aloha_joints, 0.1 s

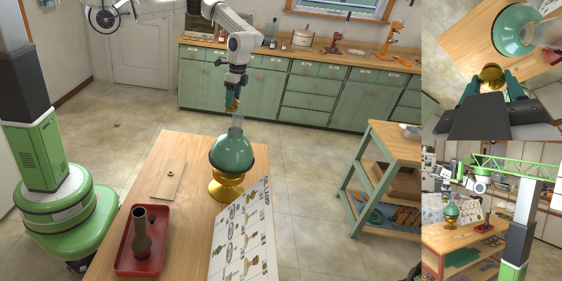R joints -30 102 109 83 -105 -73 -25, 854 -107 367, 1 0 -100, -41 -91 -1, 56. Torso joints 609. Base. Camera 783 -1097 840, 0 83 -56, 99 6 9
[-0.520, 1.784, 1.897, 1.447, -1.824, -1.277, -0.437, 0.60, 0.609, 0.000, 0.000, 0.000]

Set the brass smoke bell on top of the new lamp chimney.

[-0.458, 1.835, 1.847, 1.396, -1.877, -1.350, -0.449, 0.53, 0.610, 0.000, 0.000, 0.000]
